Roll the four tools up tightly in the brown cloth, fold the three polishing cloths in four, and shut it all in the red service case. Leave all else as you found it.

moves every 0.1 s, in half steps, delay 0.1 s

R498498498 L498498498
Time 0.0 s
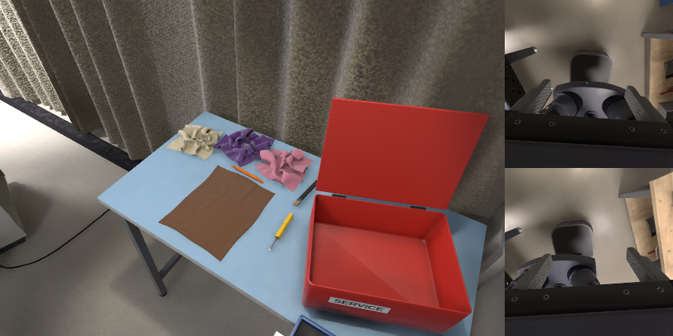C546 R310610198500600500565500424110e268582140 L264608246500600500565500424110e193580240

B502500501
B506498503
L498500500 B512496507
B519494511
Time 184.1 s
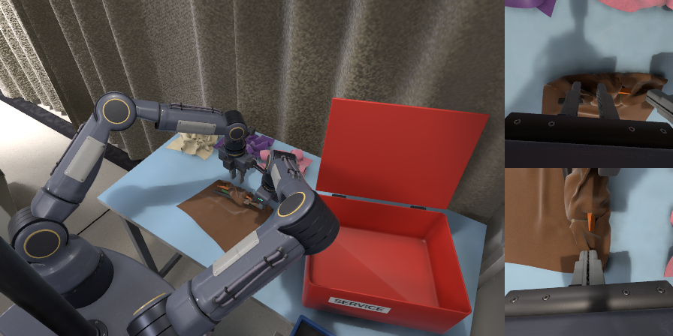C546 R510711412478597514554500584001e526620333 L489703434502600500574499433024e416618414

L489496496502536498500
L489494496502536498500
L489494496502536498500e484504513
L489494498502536498500
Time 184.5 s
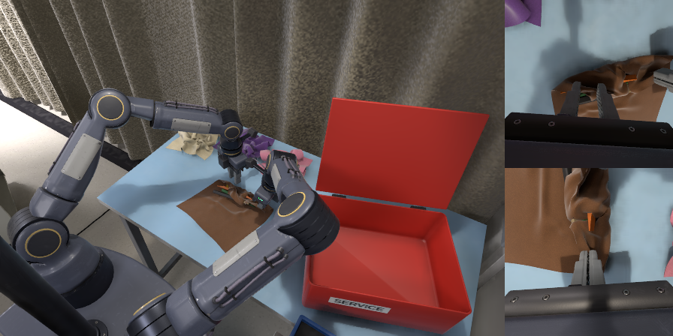C546 R510711412478597514554500584001e526620333 L487702433503600500555498416024e413618416

L487496498502536498500
L489494496500536498500
L491494495500536498497
L489494496500536498500
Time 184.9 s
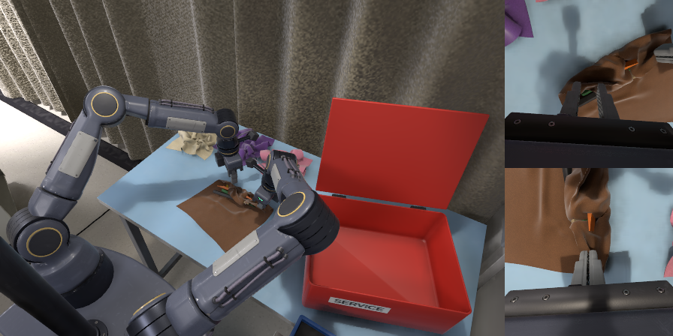C546 R510711412478597514554500584001e526620333 L485701433504600499531498405024e409618418

L489494496502536498500
L489496498502536498500
L489496496502536498500
L489494496500536498500
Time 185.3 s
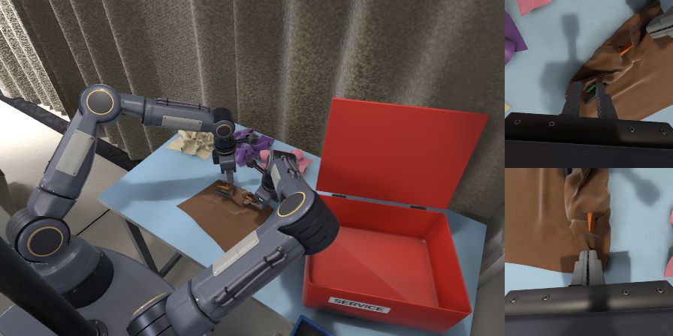C546 R510711412478597514554500584001e526620333 L484701432506600499509498400021e407617418

L489494496500536498500
L489494496500536498500
L489494496502536498500
L489496498502536498500
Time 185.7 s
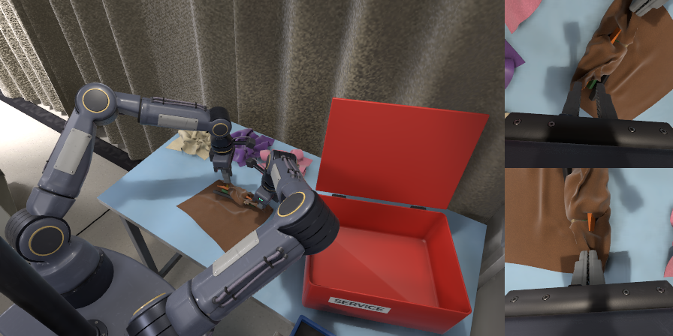C546 R510711412478597514554500584001e526620333 L482700432507600497480498402021e403618420

L491496495502536498500
L489494496500534498500
L489494496500532498500e486510513
L491496497500524498500
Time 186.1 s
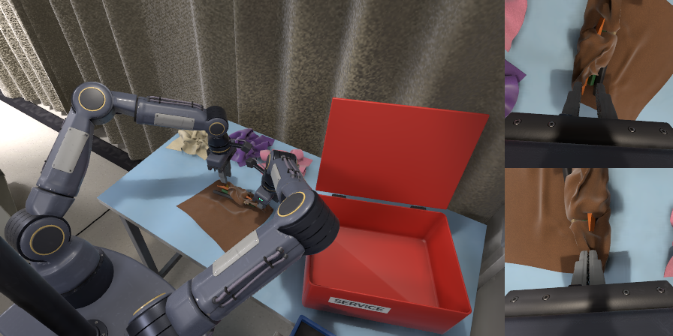C546 R510711412478597514554500584001e526620333 L480699431507600496456499410021e401618422

L493498497500516498500
L496498499500508500500
hold
L500498498
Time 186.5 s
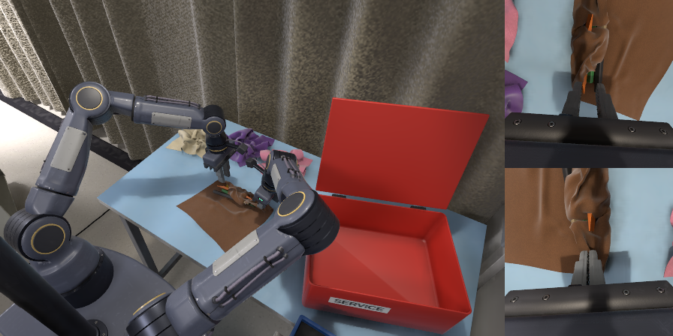C546 R510711412478597514554500584001e526620333 L479699431508600495447500415021e400619423

hold
hold
hold
hold
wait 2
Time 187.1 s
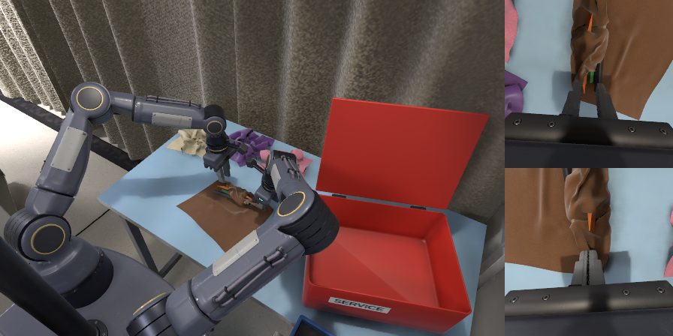C546 R510711412478597514554500584001e526619333 L479698431507600495447500415021e400619423

hold
hold
hold
hold
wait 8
